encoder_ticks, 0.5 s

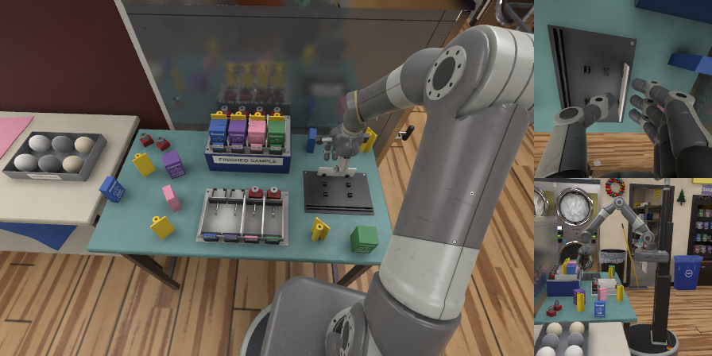R joints 2 37 12 105 -21 39 -11, 622 86 968, 10 3 -99, 95 30 11, 23, tips 0 -24 176, 30 23 178, 0 22 178, -30 23 178. Torso joints 847. Base. Head 15 56. Camera 9 176 1704, 54 15 -83, 27 -96 0
2065,2466,2186,3238,1808,2495,1925,23,0,-24,176,30,23,178,0,22,178,-30,23,178,847,0,0,2048,2224,2685

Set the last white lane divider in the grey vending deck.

2063,2497,2165,3216,1815,2476,1957,23,0,-24,176,30,23,178,0,22,178,-30,22,178,847,0,0,2048,2223,2685
